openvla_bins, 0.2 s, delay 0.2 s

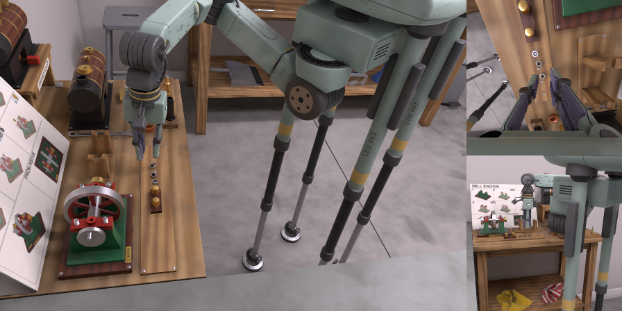R -197 -14 892, -10 75 65, -100 -8 -6, 21. Base. Camera 666, 9 -75 -65

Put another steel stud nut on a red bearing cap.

128 132 137 127 141 139 46 128 128 128
